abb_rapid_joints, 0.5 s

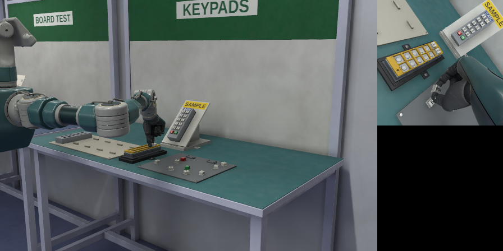R joints 99 84 -94 116 88 -57 7, 483 -295 908, 0 0 -100, 90 44 0, 4, tips 15 34 124, 15 61 125, 7 45 63, -10 43 56, -22 42 51. Torso joints 578. Base. Camera -648 -1428 1300, 76 63 -20, 64 -77 0
MoveAbsJ [98.7,84.4,-94.4,116.2,88.3,-56.7,6.6], vmax, fine, tool0;
g_MoveTo 4.0;
Set_thumb [15.2,33.8,124.3];
Set_index [15.4,60.8,125.3];
Set_middle [6.9,44.9,62.7];
Set_ring [-10.3,43.2,56.1];
Set_little [-21.9,41.9,50.9];
Set_torso [578.4];
Set_base [0.0,0.0,0.0];

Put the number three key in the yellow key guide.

MoveAbsJ [105.2,70.2,-102.4,122.5,60.4,-76.0,72.1], vmax, fine, tool0;
g_MoveTo 0.0;
Set_thumb [16.3,45.6,120.4];
Set_index [17.4,49.6,121.9];
Set_middle [6.9,44.4,62.9];
Set_ring [-10.2,42.7,56.0];
Set_little [-21.4,41.3,50.9];
